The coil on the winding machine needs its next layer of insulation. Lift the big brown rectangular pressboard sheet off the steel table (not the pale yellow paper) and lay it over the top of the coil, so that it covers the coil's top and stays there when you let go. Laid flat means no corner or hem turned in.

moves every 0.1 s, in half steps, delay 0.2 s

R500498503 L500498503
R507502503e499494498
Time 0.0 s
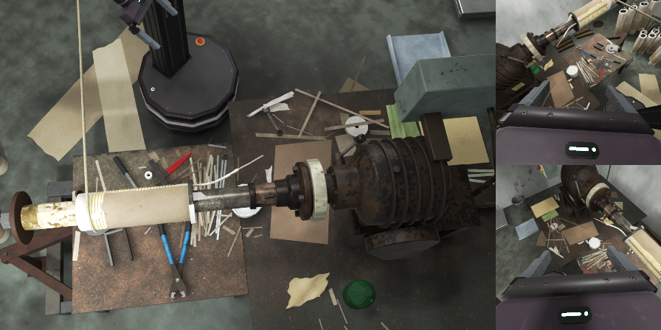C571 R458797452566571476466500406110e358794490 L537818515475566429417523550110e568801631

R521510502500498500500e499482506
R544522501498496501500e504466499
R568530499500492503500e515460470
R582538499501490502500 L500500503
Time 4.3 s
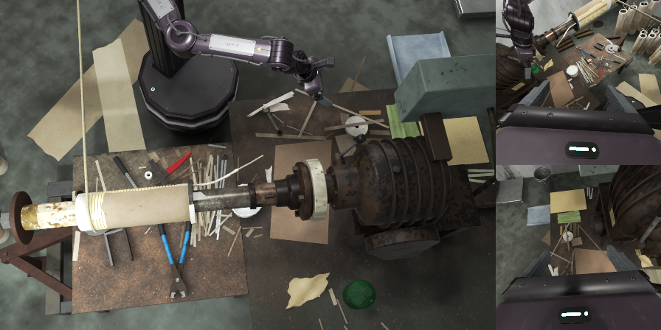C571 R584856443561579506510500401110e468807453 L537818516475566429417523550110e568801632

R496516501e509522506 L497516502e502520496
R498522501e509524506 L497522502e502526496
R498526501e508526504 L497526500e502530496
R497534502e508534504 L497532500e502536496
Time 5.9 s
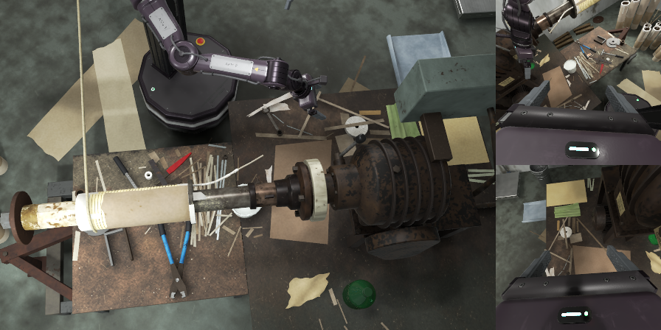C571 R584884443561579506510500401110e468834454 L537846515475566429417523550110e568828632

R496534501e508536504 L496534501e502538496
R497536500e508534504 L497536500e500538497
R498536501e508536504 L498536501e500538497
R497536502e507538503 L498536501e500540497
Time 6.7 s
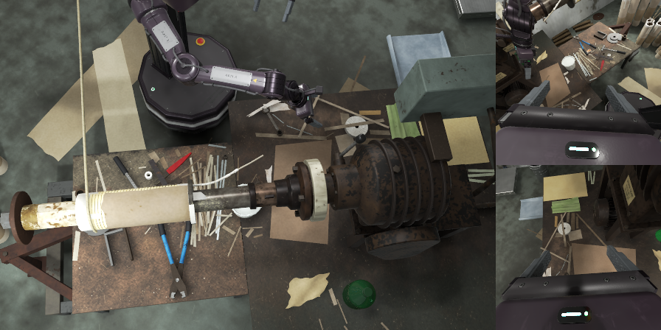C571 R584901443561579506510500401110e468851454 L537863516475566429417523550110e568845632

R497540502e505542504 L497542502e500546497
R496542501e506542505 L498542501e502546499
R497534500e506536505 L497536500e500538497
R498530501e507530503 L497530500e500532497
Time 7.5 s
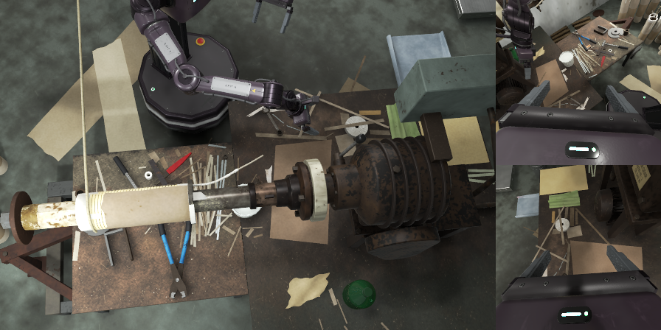C571 R584918443561579506510500401110e468868454 L537879516475566429417523550110e568862632

R497532502e507532503 L498532501e500534497
R496532501e505534504 L498532501e503538498
R497532500e505534504 L498534501e500536497
R498530501e507532503 L497530500e500534497
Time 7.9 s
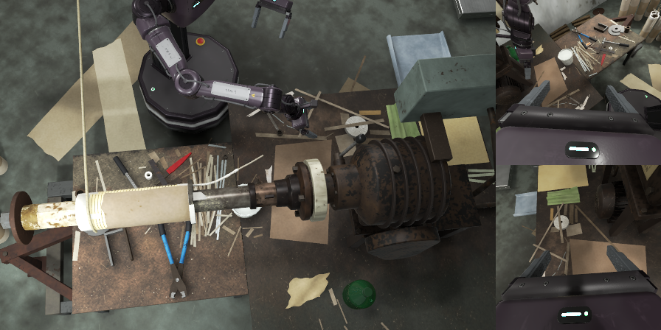C571 R584926444561579506510500401110e468876454 L537887515475566429417523550110e568870632

R498534501e507536503 L497536500e500540497
R498542501e505542504 L498542501e500546497
R497544500e505544504 L498542501e500546497
R497542502e505544504 L498542501e500544497
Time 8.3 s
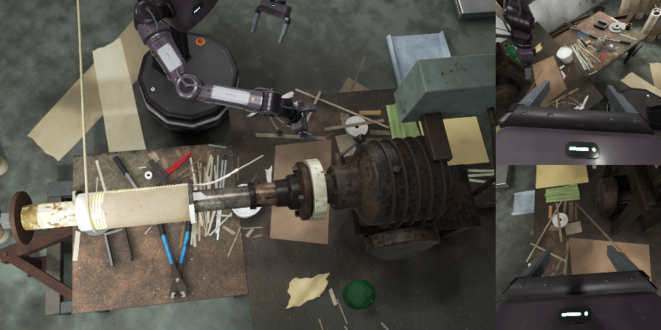C571 R584933443561579506510500401110e468883454 L537895515475566429417523550110e568878632

R497536502e505540504 L496538501e500542497
R498536501e505538504 L496536501e500540497
R498540501e505540504 L498540501e500542497
R497540500e505540504 L500540500e500542497
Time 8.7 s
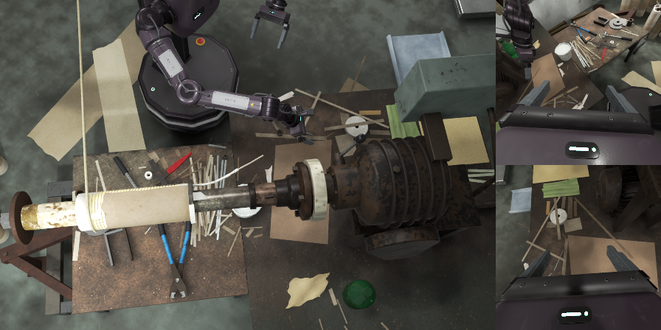C571 R584943444561579506510500401110e468893454 L537904515475566429417523550110e568887632

R497536500e505536504 L498536501e500538497
R497530502e505532504 L496530501e503534498
R497524502e507530503 L498524501e502532496
R497516500e507526503 L498518501e503528493
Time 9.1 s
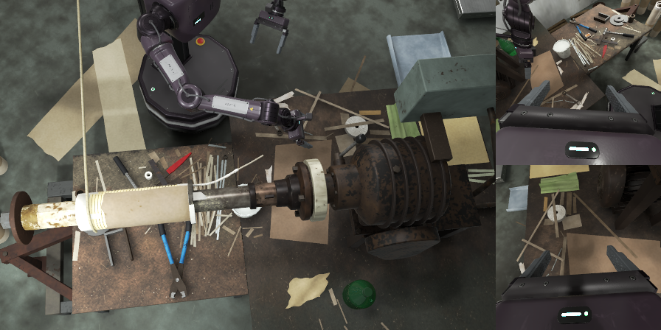C571 R584951443561579506510500401110e468901454 L537913515475566429417523550110e568896632

R497510500e507516503 L498512501e504520495
R498504501
hold
L497500500
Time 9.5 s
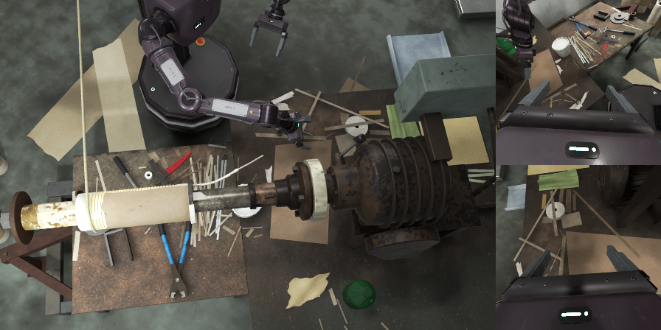C571 R584956443561579506510500401110e468907454 L537917516475566429417523550110e568901631

hold
hold
hold
R498504501 L498504501
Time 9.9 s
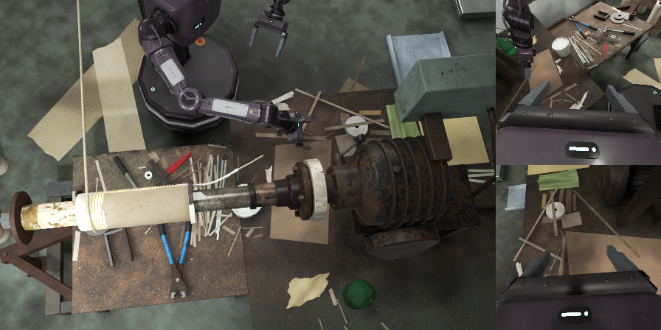C571 R584956443561579506510500401110e469907454 L537918515475566429417523550110e568901631

R498514501e505516504 L498514501e500516500
R497528502e505530504 L498528501e502532499
R498538501e504538502 L498540501e500540497
R498546501e505542504 L497548500e500544500
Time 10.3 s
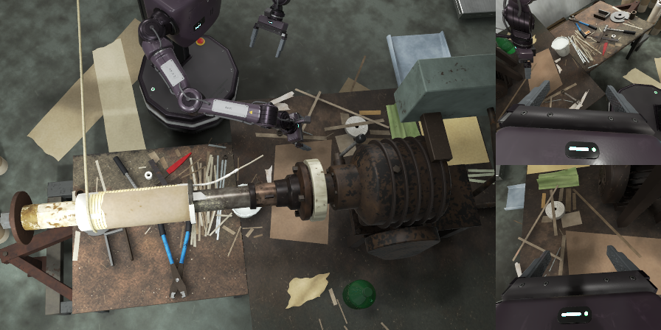C571 R584958443561579506510500401110e469908454 L537920516475566429417523550110e568902632

R497544500e504542502 L497544500e500542500
R497542500e504542502 L498540501e500542500
R497542500e505544504 L498542501e500546500
R497540502e505540504 L498540501e500542497
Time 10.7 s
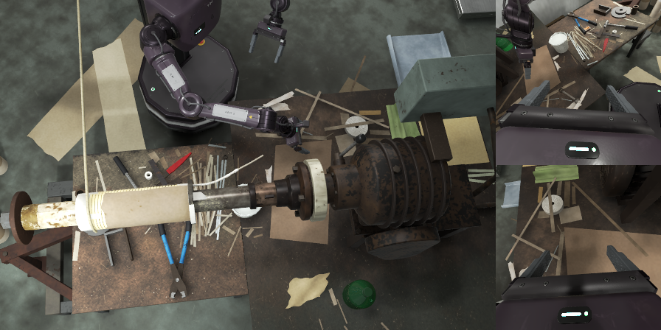C571 R584968443561579506510500401110e469917454 L537930515475566429417523550110e568911632

R498530501e505532504 L497532500e500534497
R498524501e504530502 L497526500e502530496
R498532501e504536502 L498534501e500538497
R497540500e505540504 L498538501e500542497
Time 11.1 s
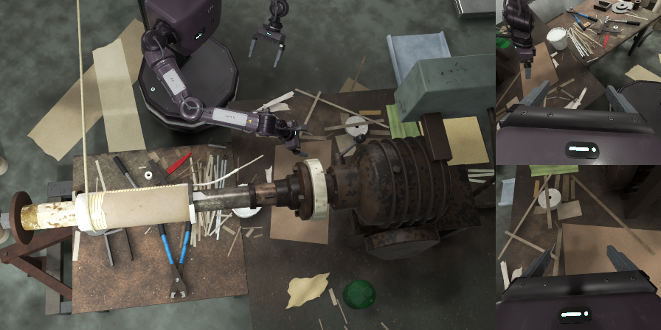C571 R584976443561579506510500401110e468926454 L537938515475566429417523550110e568920632

R498536501e505536504 L498534501e500536497
R498530501e504532502 L498530501e500534497
R498532501e504536502 L498534501e500538497
R497536500e504538502 L499536498e500540497
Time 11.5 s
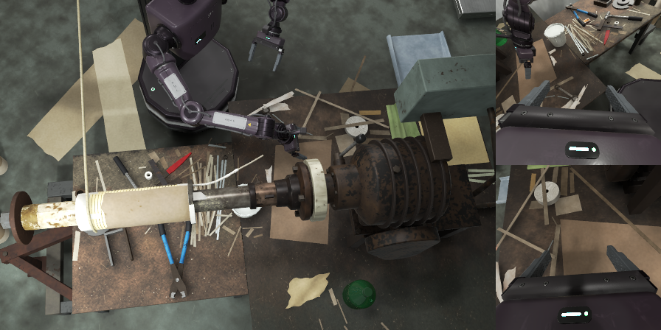C571 R584985444561579506510500401110e469934454 L537946516475566429417523550110e568928632

R498534501e505536504 L499534498e502538496
R498522501e505530504 L498524501e502532496
R498510501e504518502 Le502520496
hold
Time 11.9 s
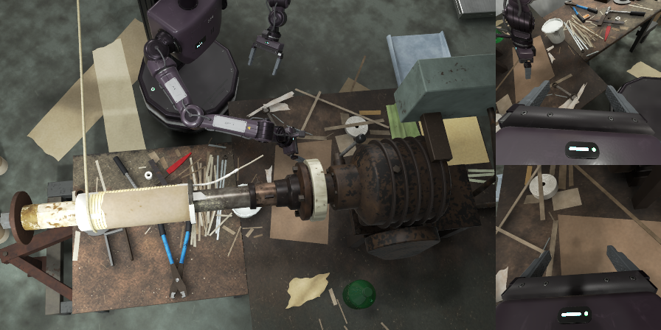C571 R584992443561579506510500401110e469942454 L537954515475566429417523550110e568936632

hold
hold
hold
R503514500
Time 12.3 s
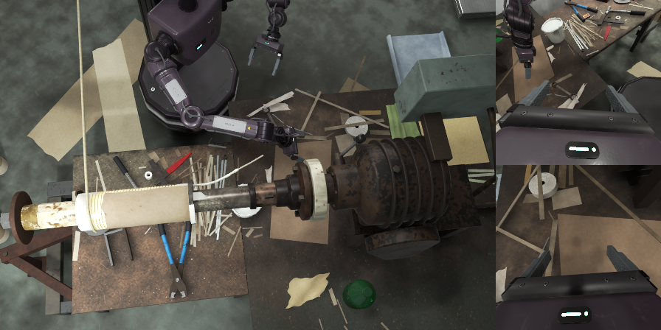C571 R584993443561579506510500401110e469944454 L537954516475566429417523550110e568938631

R507528500
R513548498
R515562497
R512564499
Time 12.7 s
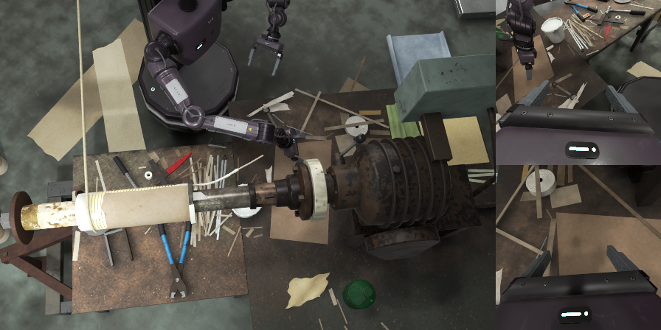C571 R585997443561579506510500401110e470945455 L537954516475566429417523550110e568938631

R507558500
R502546499 L497500500
R500534500
R497518500
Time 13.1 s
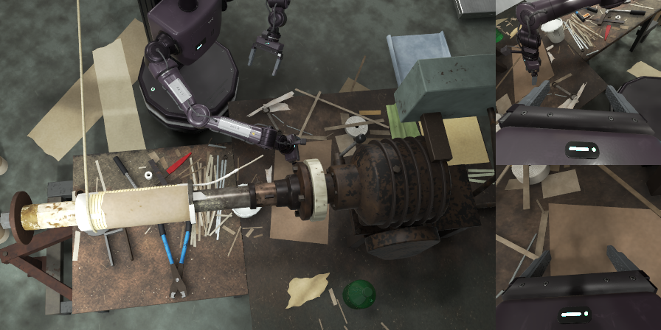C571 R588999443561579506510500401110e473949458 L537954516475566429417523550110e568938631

hold
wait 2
R498502501
R498508501
R497512500
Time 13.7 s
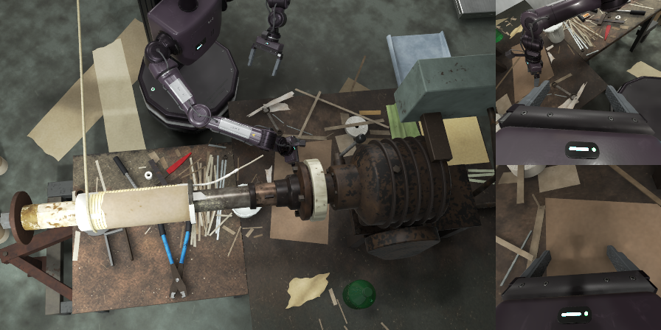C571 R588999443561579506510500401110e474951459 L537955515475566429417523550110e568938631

R496518501
R496524501 L500500500
R496528501
R496532501
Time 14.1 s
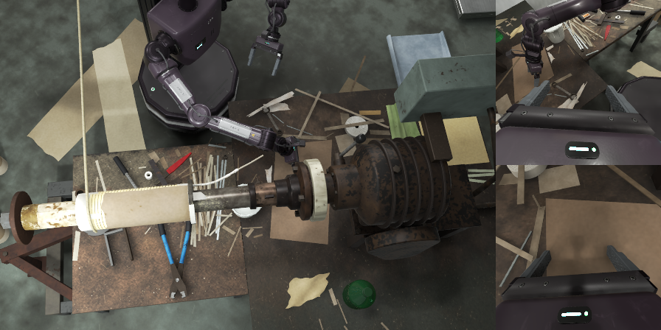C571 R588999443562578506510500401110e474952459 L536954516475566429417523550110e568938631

R496534501
R494536502
R494538502
hold
hold
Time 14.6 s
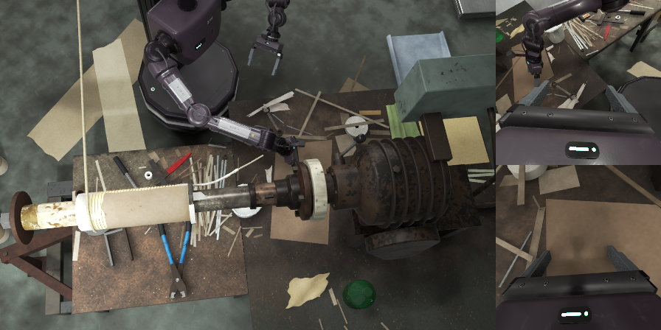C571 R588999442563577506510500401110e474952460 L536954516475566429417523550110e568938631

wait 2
R493536500500500507495
R494536499500500507490
hold
R493536497499502506490
R492536499499500506493
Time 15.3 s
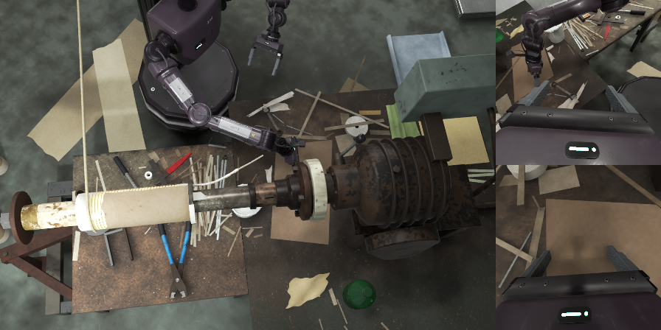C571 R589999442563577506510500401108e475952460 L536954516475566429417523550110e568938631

R492536499499500506490
R492536499499500506492
R492536499500500507490
R490536497
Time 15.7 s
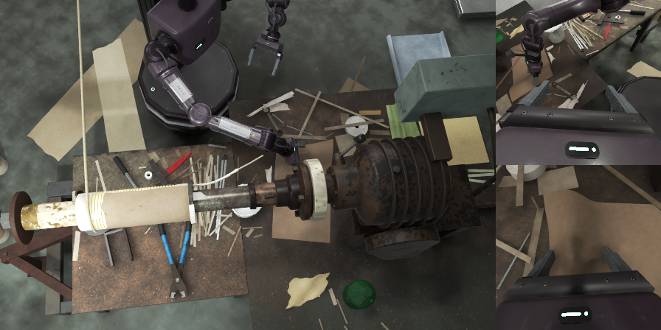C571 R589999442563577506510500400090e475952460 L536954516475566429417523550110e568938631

R490536500499500506490
R490536497
R490538497500500507490
hold
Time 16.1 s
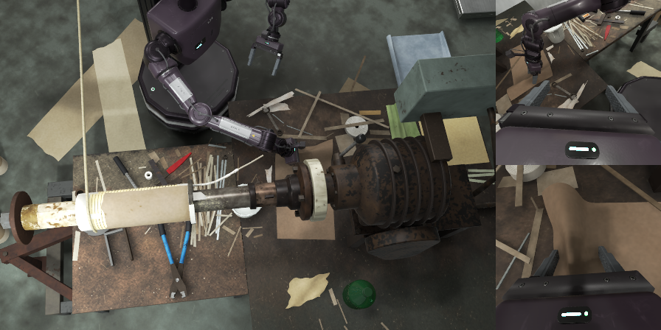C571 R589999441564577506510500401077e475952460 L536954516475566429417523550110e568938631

R489538498500500507490
R489538498500500507490
R487538499500500507491
R489538498
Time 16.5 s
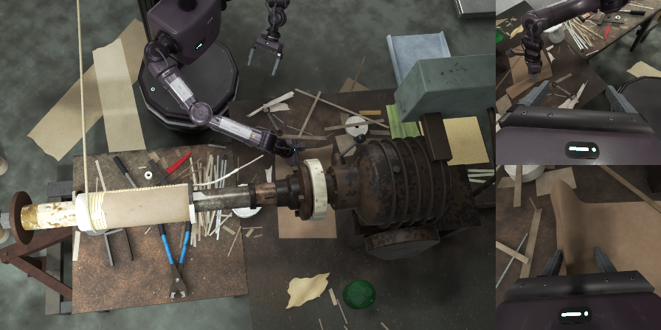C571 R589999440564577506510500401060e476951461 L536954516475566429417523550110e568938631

R489538498500500507490
R489538498499500508490
R487538499499500508490
R489538498500500507490
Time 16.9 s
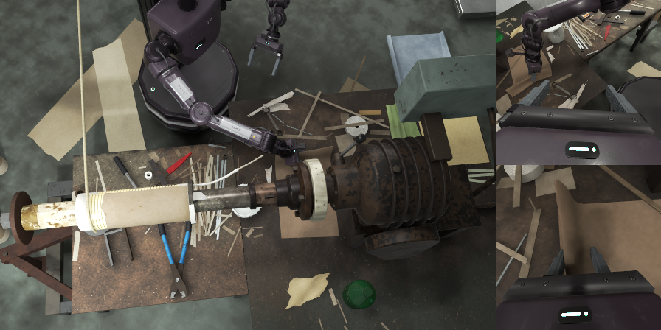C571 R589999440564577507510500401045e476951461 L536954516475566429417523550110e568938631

R488538496500500507490
R488538496
R487538499500500507492
hold
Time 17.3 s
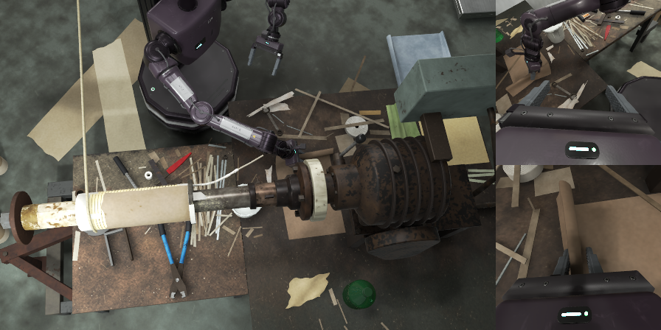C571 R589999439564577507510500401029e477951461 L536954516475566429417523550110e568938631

R488538501500500507490
R487538499
R487538499500500507490
hold
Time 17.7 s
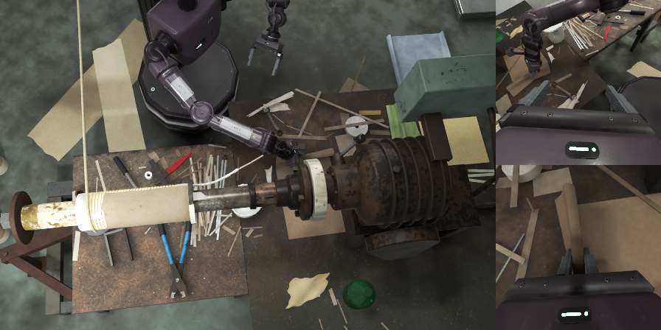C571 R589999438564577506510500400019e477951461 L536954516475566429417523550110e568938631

R487538499500500507491
R489538498500500507491
R489538498500500507492
R487538499500500507492
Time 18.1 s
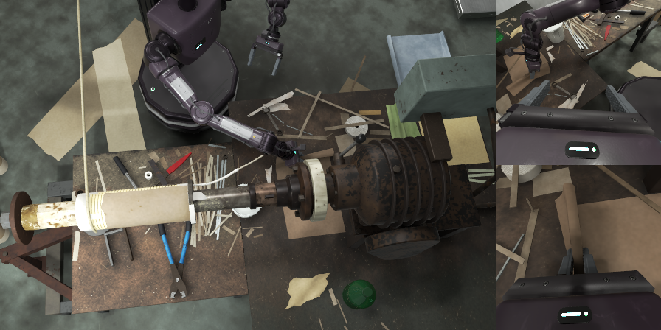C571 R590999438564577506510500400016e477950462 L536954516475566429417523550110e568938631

R487538499500500507493
R488538501500500507493
R487538502500500507493
R487538502500500507494
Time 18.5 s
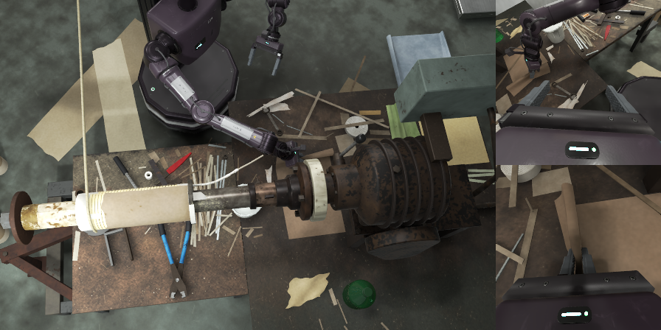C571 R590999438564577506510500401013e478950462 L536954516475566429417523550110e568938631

R488538504500500507495
hold
hold
hold
R484522501
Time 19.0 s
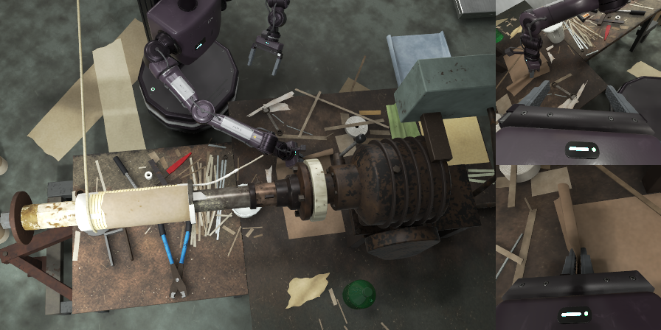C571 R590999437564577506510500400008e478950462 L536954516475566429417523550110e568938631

R481504497
R479478491500500507500
R482450488500500507500
R482436488499500506500
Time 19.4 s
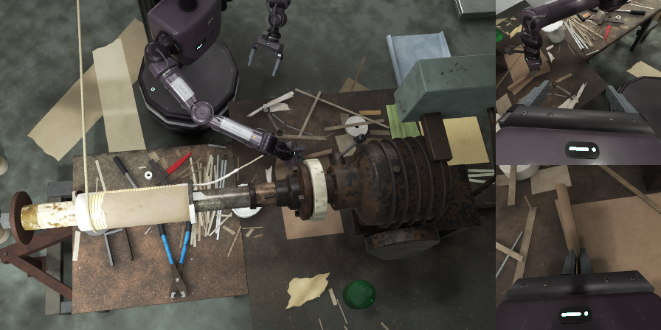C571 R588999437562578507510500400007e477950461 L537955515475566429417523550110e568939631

R482432488
R479432488500500503500
R476430487
R474430487
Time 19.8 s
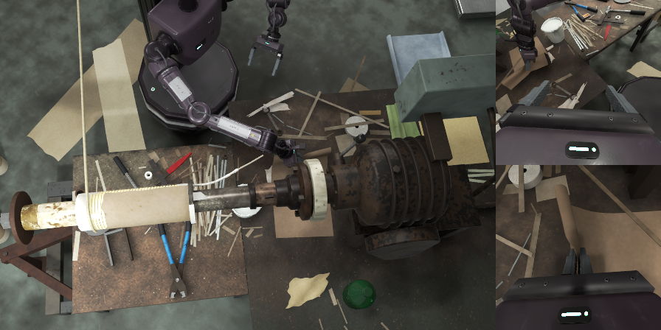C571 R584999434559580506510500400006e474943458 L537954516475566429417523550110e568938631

R472432485500498500490
R475432488
R475430493
R477428494
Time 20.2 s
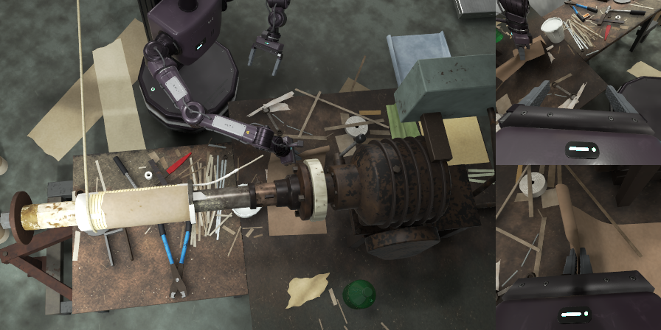C571 R579985430559581506510500401006e470936454 L537954516475566429417523550110e568938631

R479430495
R483442497
R486460498
R490480500
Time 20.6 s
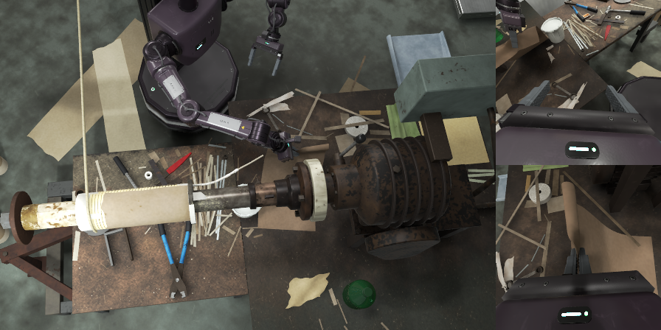C571 R575970429559580506511500401003e467929452 L537955516475566429417523550110e568938631

R496492501
hold
hold
hold
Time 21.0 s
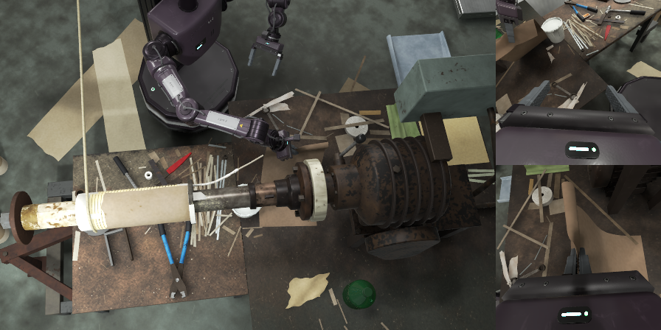C571 R573966429559580507511500401003e466927452 L537955515475566429417523550110e568938631

hold
hold
R498502501
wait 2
R496498501
hold
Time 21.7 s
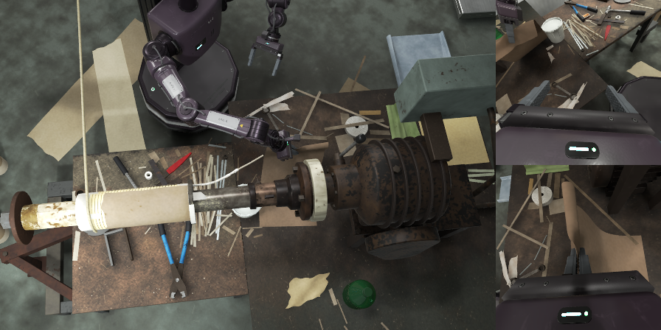C571 R574967429559580507511500401003e467927452 L537955515475566429417523550110e568938631

L498498501
R498492501e505490504 L498492501e500494500
R498484501500502503500e505480504 L498484501e502486499
R497474502e505474504 L498476501e502480499
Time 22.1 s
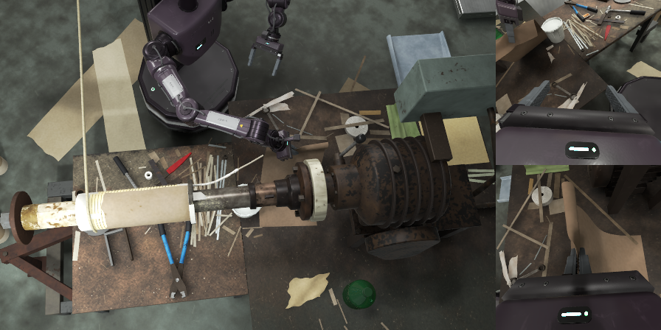C571 R573966429559580507511500401003e466927452 L537955516475566429417523550110e568938631

R497470502e505472504 L498470501e502472499
R497464500e505464504 L500464500e502464499
R498456501e505456504 L497456500e502456499
R497450502e505452504 L498450501e500454497
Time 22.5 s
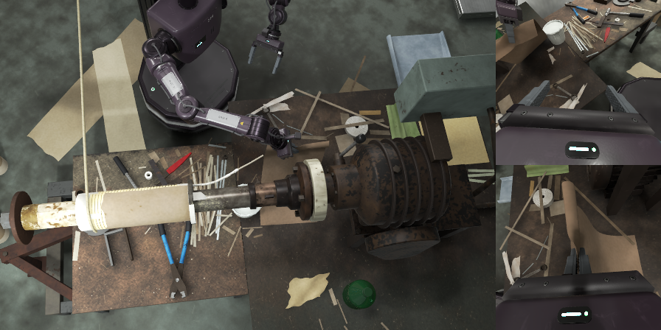C571 R573962429559581506510500401003e466922452 L537950516475566429417523550110e568934631

R497444502e505448504 L498446501e502454496
R498440501e506446505 L498442501e503452493
R498446501500500500500e506450505 L498446501e502454496
R498454501e505456504 L498452501e500456497
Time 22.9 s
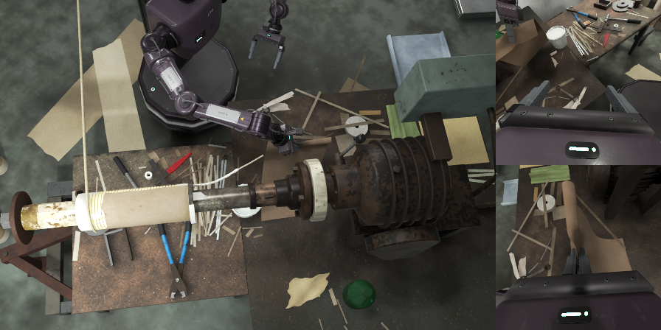C571 R573951429559581506510500401003e467911452 L537939516475566429417523550110e568923631

R497458500e504460502 L497458500e502458499
R497456502e504458502 L497458500e502458499
R497456502e504456502 L498456501e500460497
R498454501e505456504 L498454501e500458497
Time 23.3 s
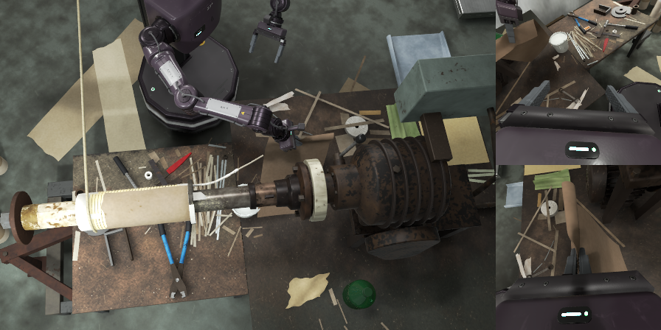C571 R573940429559581506510500401003e467901452 L537928515475566429417523550110e568913631

R498454501e505456504 L498454501e500456497
R497454502e505456504 L498454501e502456499
R497460502e505460504 L498460501e500462500
R498462501e505464504 L498462501e500466497
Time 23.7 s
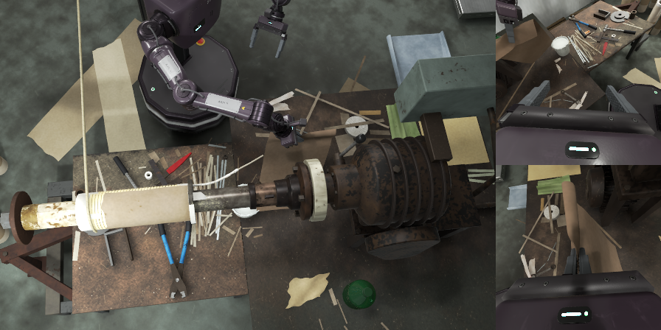C571 R573930429559581506510500401003e467891452 L537918515475566429417523550110e568903631

R498458501e505460504 L498458501e500462497
R497458502e505458504 L497458500e500458497
R497460502e505460504 L498460501e502462499
R497464502e505466504 L498466501e500468497
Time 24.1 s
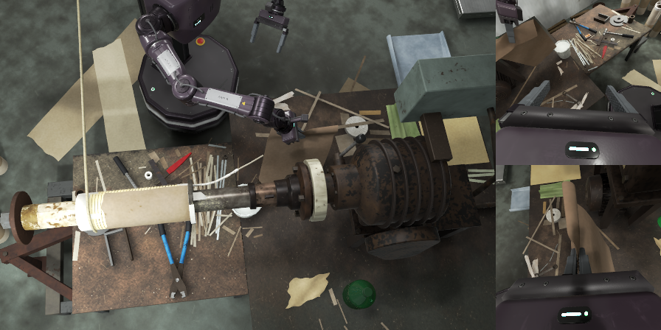C571 R574922429559581506510500401003e467882452 L537909515475566429417523550110e568894631

R498460501e507464503 L498462501e500466497
R498458501e505458504 L498458501e500460497
R497456502e505456504 L498456501e500458497
R497452502e505454504 L497454502e500456497
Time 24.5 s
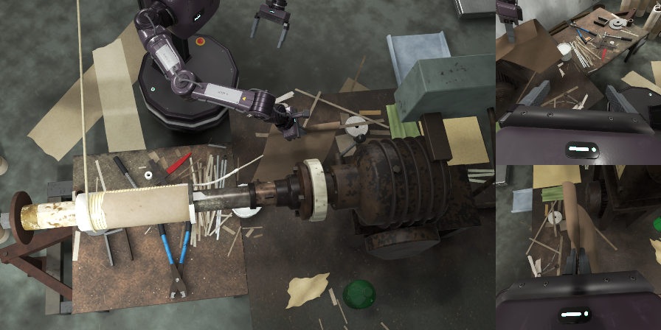C571 R573913429559581506510500401003e467874452 L537901515475566429417523550110e568886631

R497452502e506454505 L496452501e500456497
R497458502e505460504 L498458501e500460497
R497458502e505460504 L500458500e500462497
R498456501e508456504 L498456501e500458497
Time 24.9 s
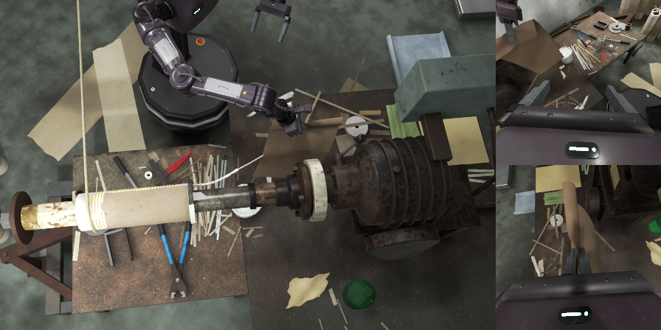C571 R573903429559581506510500400003e467864452 L537891516475566429417523550110e568876631

R498454501e506456505 L498456501e500458497
R497454502e505456504 L498454501e500456497
R496458501e505456504 L498456501e500456497
R496462501e504458502 L496462501e500460500
